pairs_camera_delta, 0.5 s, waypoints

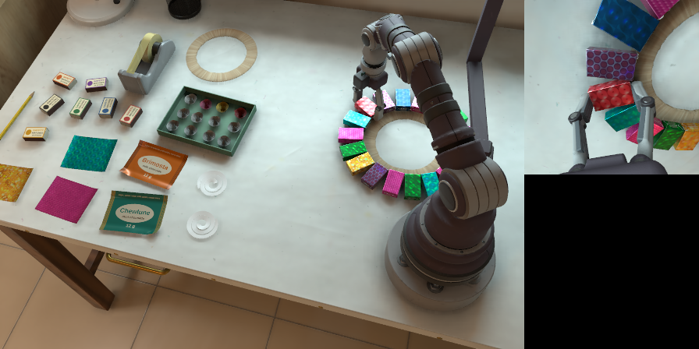R 213 -140 1043, 9 52 85, 60 65 -46, 46. Camera 851, -10 -52 -85

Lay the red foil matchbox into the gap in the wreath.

position x=+0 y=+0 z=+0 rotation rx=+0.0 ry=-0.1 rz=-0.1 grip=+46
